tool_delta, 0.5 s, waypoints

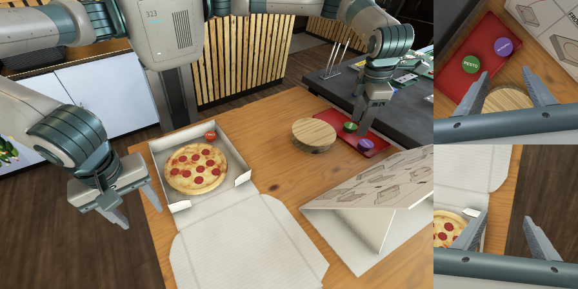R -201 449 219, 6 100 3, -89 7 -45, 70. L 435 468 515, 13 99 -2, -21 0 -98, 64. Base. Camera 571, -4 72 69, 100 6 0

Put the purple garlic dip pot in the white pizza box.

R500500500500500500500 L548497507498501516503 B500500500
